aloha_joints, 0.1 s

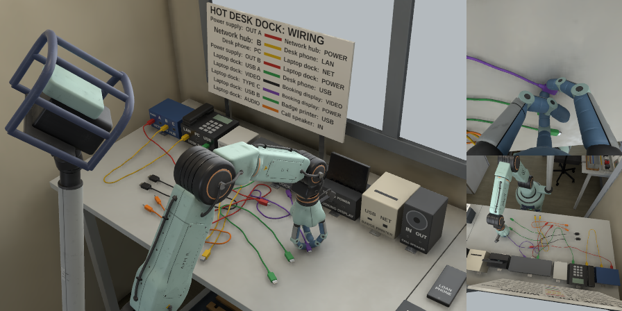R joints 8 14 94 1 59 122, 496 -67 13, -1 -2 -100, -64 -77 2, 22, tips 0 29 102, 10 7 145, -14 9 145. Torso joints 41. Base. Camera -501 -759 1179, 59 56 -58, 65 -76 -7
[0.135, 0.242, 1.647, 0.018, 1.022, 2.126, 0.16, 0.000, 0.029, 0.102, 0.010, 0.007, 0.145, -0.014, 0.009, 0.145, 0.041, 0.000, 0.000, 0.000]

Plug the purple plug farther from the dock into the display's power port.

[0.134, 0.242, 1.648, 0.018, 1.020, 2.127, 0.05, 0.000, 0.028, 0.102, 0.007, 0.007, 0.144, -0.007, 0.006, 0.144, 0.041, 0.000, 0.000, 0.000]
